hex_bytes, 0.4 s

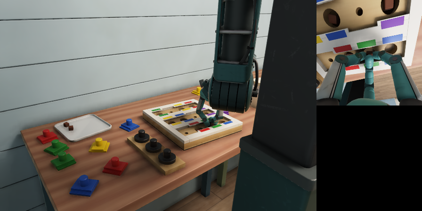R 189 372 758, 0 100 0, 98 0 -19, 11, tips 0 -15 152, 14 8 152, 9 -5 135. Base. Camera 411, 0 37 93, 100 0 0

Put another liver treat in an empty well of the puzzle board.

800800800800800800D8580073C81D8C686F82F800800800800800800
